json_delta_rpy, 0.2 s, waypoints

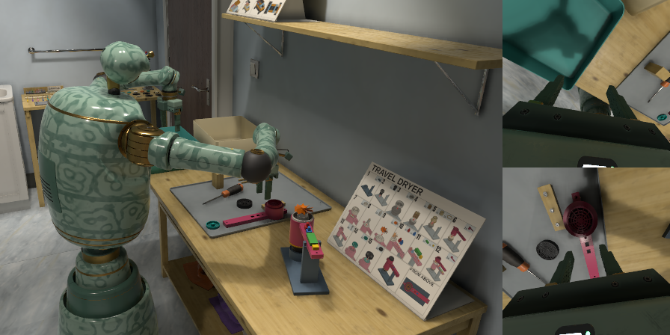R 503 -262 104, -1 0 -100, -15 -99 0, 48. L 440 302 210, 0 0 -100, 19 -98 0, 80. Base. Camera -426 -1387 792, 57 73 -38, 80 -60 3

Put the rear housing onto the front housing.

{"right": {"position": {"x": 1.7, "y": 1.8, "z": -23.5}, "rotation": {"roll": 0.2, "pitch": -0.4, "yaw": -0.5}}, "left": {"position": {"x": -0.4, "y": -0.3, "z": 0.3}, "rotation": {"roll": -0.1, "pitch": -0.1, "yaw": 0.0}}, "base": {"forward": -0.1, "left": 0.0, "turn_left": 0.0}}
